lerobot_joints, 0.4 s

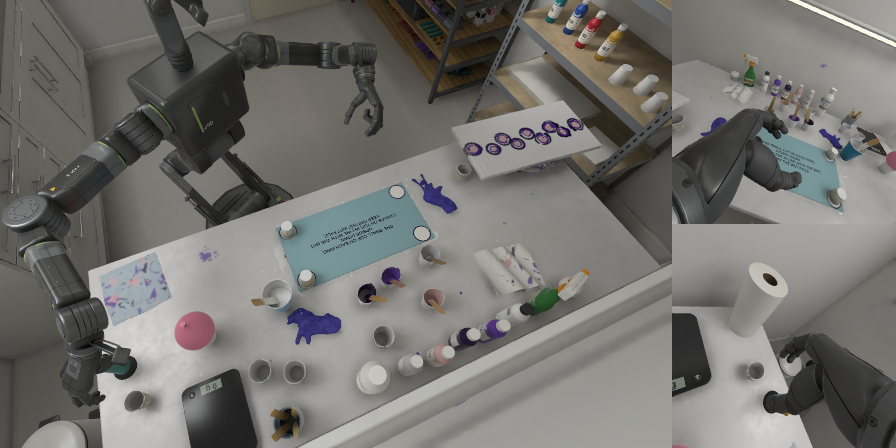R joints 129 79 -123 72 61 -82 73, 427 -708 230, 0 2 -100, 16 -99 -2, 63, tips 15 8 125, 24 86 125, 6 86 126, -10 40 66, -22 39 60. L joints 45 59 -16 111 90 -64 54, 490 214 320, 0 -82 -57, -100 -1 0, 63, tips 15 -8 125, 24 -86 125, 6 -86 125, -10 -40 66, -22 -39 60. Torso joints 255. Base. Camera 879 -427 1097, -28 37 -89, 80 59 0
{"right_j1.pos": 129.1, "right_j2.pos": 79.2, "right_j3.pos": -122.9, "right_j4.pos": 71.7, "right_j5.pos": 61.0, "right_j6.pos": -82.0, "right_j7.pos": 73.2, "right_grip.pos": 66, "right_thumb_x.pos": 15.1, "right_thumb_y.pos": 7.8, "right_thumb_z.pos": 124.7, "right_index_x.pos": 23.6, "right_index_y.pos": 85.8, "right_index_z.pos": 125.5, "right_middle_x.pos": 6.5, "right_middle_y.pos": 85.8, "right_middle_z.pos": 125.6, "right_ring_x.pos": -10.2, "right_ring_y.pos": 40.3, "right_ring_z.pos": 66.0, "right_little_x.pos": -21.6, "right_little_y.pos": 39.4, "right_little_z.pos": 59.5, "left_j1.pos": 45.1, "left_j2.pos": 58.5, "left_j3.pos": -15.7, "left_j4.pos": 111.1, "left_j5.pos": 90.3, "left_j6.pos": -63.5, "left_j7.pos": 53.7, "left_grip.pos": 66, "left_thumb_x.pos": 14.7, "left_thumb_y.pos": -7.6, "left_thumb_z.pos": 124.5, "left_index_x.pos": 23.7, "left_index_y.pos": -85.7, "left_index_z.pos": 125.0, "left_middle_x.pos": 6.1, "left_middle_y.pos": -86.3, "left_middle_z.pos": 125.4, "left_ring_x.pos": -10.2, "left_ring_y.pos": -40.0, "left_ring_z.pos": 66.0, "left_little_x.pos": -21.6, "left_little_y.pos": -39.2, "left_little_z.pos": 59.8, "t1.pos": 255.2, "forward.pos": 0.0, "left.pos": 0.0, "turn_left.pos": 0.0}

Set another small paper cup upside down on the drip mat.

{"right_j1.pos": 108.0, "right_j2.pos": 69.1, "right_j3.pos": -124.4, "right_j4.pos": 50.9, "right_j5.pos": 69.6, "right_j6.pos": -71.5, "right_j7.pos": 87.7, "right_grip.pos": 66, "right_thumb_x.pos": 15.2, "right_thumb_y.pos": 8.2, "right_thumb_z.pos": 124.7, "right_index_x.pos": 23.6, "right_index_y.pos": 85.6, "right_index_z.pos": 126.1, "right_middle_x.pos": 6.5, "right_middle_y.pos": 85.4, "right_middle_z.pos": 125.6, "right_ring_x.pos": -10.3, "right_ring_y.pos": 40.3, "right_ring_z.pos": 65.8, "right_little_x.pos": -21.0, "right_little_y.pos": 38.7, "right_little_z.pos": 58.9, "left_j1.pos": 45.1, "left_j2.pos": 58.5, "left_j3.pos": -15.7, "left_j4.pos": 111.1, "left_j5.pos": 90.4, "left_j6.pos": -63.5, "left_j7.pos": 53.7, "left_grip.pos": 66, "left_thumb_x.pos": 14.8, "left_thumb_y.pos": -7.8, "left_thumb_z.pos": 124.5, "left_index_x.pos": 23.6, "left_index_y.pos": -85.9, "left_index_z.pos": 125.0, "left_middle_x.pos": 6.1, "left_middle_y.pos": -86.8, "left_middle_z.pos": 125.4, "left_ring_x.pos": -10.2, "left_ring_y.pos": -39.9, "left_ring_z.pos": 66.0, "left_little_x.pos": -21.4, "left_little_y.pos": -39.3, "left_little_z.pos": 59.9, "t1.pos": 255.2, "forward.pos": 0.0, "left.pos": 0.0, "turn_left.pos": 0.0}
